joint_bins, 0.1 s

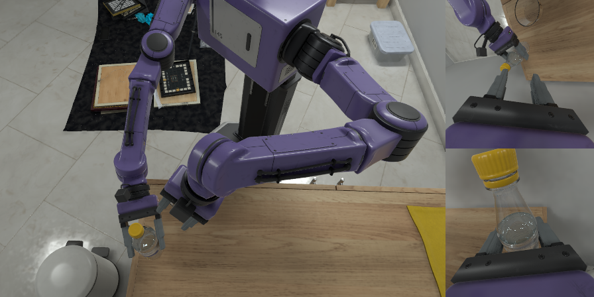R joints 77 -22 71 20 5 -20 99, 671 261 107, 46 83 -31, 88 -48 0, 65. L joints 125 61 70 93 81 89 -158, 583 299 285, 36 -22 -91, -25 91 -32, 49. Torso joints 760. Camera 640 480 860, -35 -34 -87, -73 69 2

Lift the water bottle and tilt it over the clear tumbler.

136 132 122 138 126 129 129 160 128 128 128 129 128 128 128 133 128
